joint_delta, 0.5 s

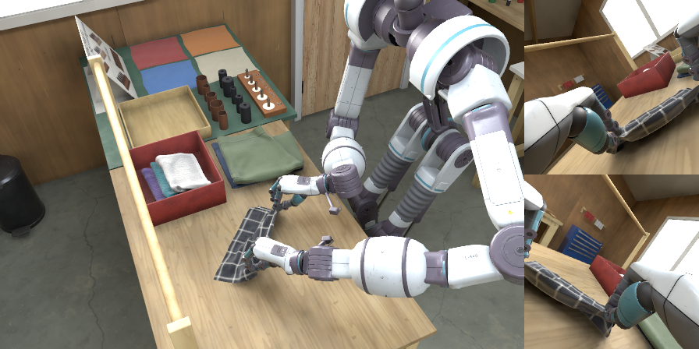R joints 29 4 -61 112 -61 -106 73, 516 59 75, 41 -28 -87, 71 -50 50, 0, tips 20 45 154, 27 59 154, 6 60 154. L joints 54 67 -64 107 96 -5 -34, 660 247 75, 36 -33 -87, -65 58 -49, 0, tips 21 -46 154, 36 -58 153, 6 -58 153. Torso joints 494. Base. Camera 868 1005 1221, -22 -67 -71, -94 35 -4

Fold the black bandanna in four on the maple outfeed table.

R454478487458432528531500t504529489i502484493m501493496 L260456755487737439173500t504471489i493513494m501506497 B500500500
